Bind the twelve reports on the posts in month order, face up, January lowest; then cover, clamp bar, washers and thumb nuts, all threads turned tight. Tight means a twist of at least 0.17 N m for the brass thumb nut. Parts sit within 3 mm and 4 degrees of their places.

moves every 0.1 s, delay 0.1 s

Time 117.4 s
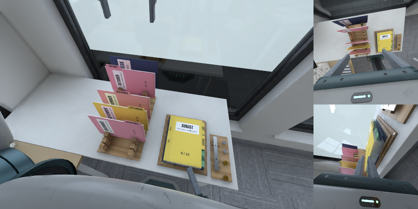C555 R545692282475504597503600497014e548632155 L480544359500600500598500482128e404491326 E512554

R487472499507491490500
R481464503509488487500
R478462506511486485500
R479466509511485485500
R479471513511485485500
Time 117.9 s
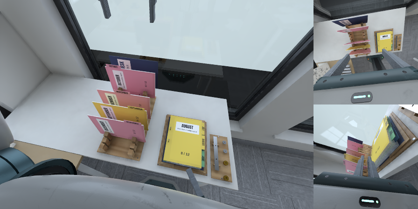C555 R539679281461498592519598510014e556629152 L480545359500600500598500482128e404491326 E512554

R480476516511485485500
R480480519511485485500
R481484520511485484503
R481486522511485484500
R482489523511485484500
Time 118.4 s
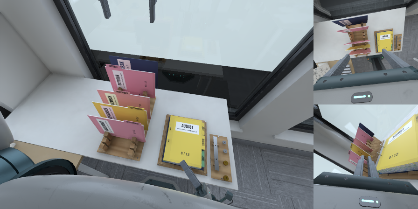C555 R530670289441496581536588531017e571636159 L480545359500600500598500482128e404491326 E512554

R483490525511485485500
R483492525510485485500
R483493525510485484500
R483494525510485484500
R483494525511485484500
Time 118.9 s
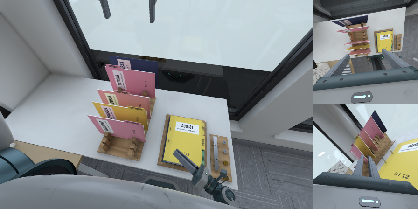C555 R522666300424499565545572553017e586644176 L480545359500600500598500482128e404491326 E512554

R483493525511485485503
R484493525511485484500
R484494525510485484500
R484494525510485484500
R485495525510485484500
